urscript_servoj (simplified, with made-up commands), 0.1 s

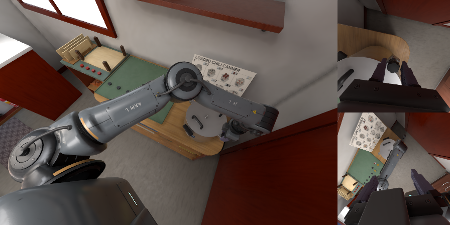R joints 153 1 -139 53 74 110 -54, 450 -13 745, 16 11 -98, -31 -94 -16, 94. L joints 97 -7 -118 62 -68 20 -89, 545 -41 175, 0 0 -100, -94 -35 0, 40. Torso joints 767. Base. Head 47 63. Camera 203 46 790, 31 33 -89, 73 -68 0
right: servoj([2.6720, 0.0242, -2.4192, 0.9167, 1.2970, 1.9129, -0.9361])
right: rq_move(0)
left: servoj([1.7000, -0.1232, -2.0550, 1.0745, -1.1782, 0.3476, -1.5482])
left: rq_move(145)
set_torso([0.767])
set_base([0.000, 0.000, 0.0000])
set_head([0.8181, 1.0984])

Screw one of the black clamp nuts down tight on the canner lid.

left: servoj([1.6497, -0.1132, -1.9627, 1.0316, -1.2620, 0.2745, -1.1588])
